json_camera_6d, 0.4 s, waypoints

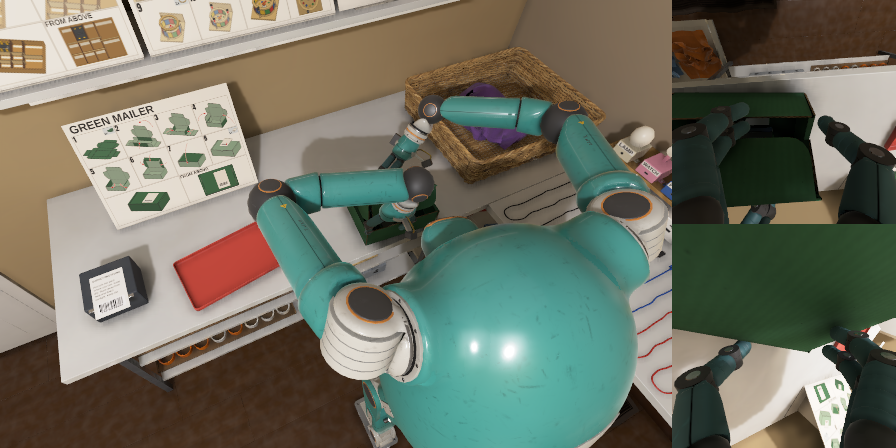R 134 -120 1104, -48 74 47, -42 28 -86, 83, tips 0 -46 146, 12 57 145, -12 52 146. L 129 7 1019, -16 38 91, -94 23 -26, 76, tips 0 47 145, 12 -46 146, -12 -47 147. Base. Camera 936, 2 -56 -83
{"right": {"position": [0.134, -0.120, 1.104], "rotation": [0.769, 0.614, -0.179, -0.422, 0.277, -0.863], "gripper": 0.083, "thumb": [0.000, -0.046, 0.146], "index": [0.012, 0.057, 0.145], "middle": [-0.012, 0.052, 0.146]}, "left": {"position": [0.129, 0.007, 1.019], "rotation": [0.307, 0.895, -0.323, -0.937, 0.226, -0.265], "gripper": 0.076, "thumb": [0.000, 0.047, 0.145], "index": [0.012, -0.046, 0.146], "middle": [-0.012, -0.047, 0.147]}, "base": [0.000, 0.000, 0.000]}

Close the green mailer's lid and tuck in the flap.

{"right": {"position": [0.136, -0.109, 1.108], "rotation": [0.799, 0.587, -0.131, -0.408, 0.369, -0.835], "gripper": 0.085, "thumb": [0.000, -0.052, 0.146], "index": [0.012, 0.047, 0.147], "middle": [-0.012, 0.052, 0.146]}, "left": {"position": [0.129, 0.003, 1.019], "rotation": [0.323, 0.895, -0.308, -0.931, 0.242, -0.273], "gripper": 0.076, "thumb": [0.000, 0.047, 0.145], "index": [0.012, -0.046, 0.146], "middle": [-0.012, -0.047, 0.146]}, "base": [0.000, 0.000, 0.000]}
